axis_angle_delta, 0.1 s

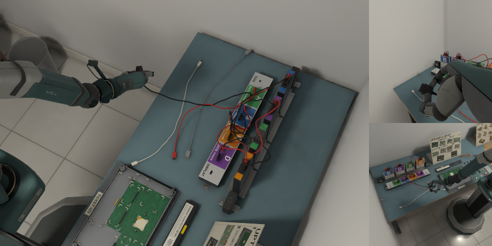R 593 -182 255, 68 26 -68, 42 -90 7, 10, tips 18 29 107, 18 63 108, 6 45 63. Base. Camera 17 -760 1431, 36 27 -89, 47 -88 -7

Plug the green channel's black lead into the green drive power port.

position: 0.0 -0.1 0.0; rotation: -0.33 0.17 -0.93 0.2; gripper: 0.0; thumb: 0.0 0.3 -0.1; index: 0.1 -0.6 -0.3; middle: 0.0 0.0 0.0
base: -0.1 0.0 0.8
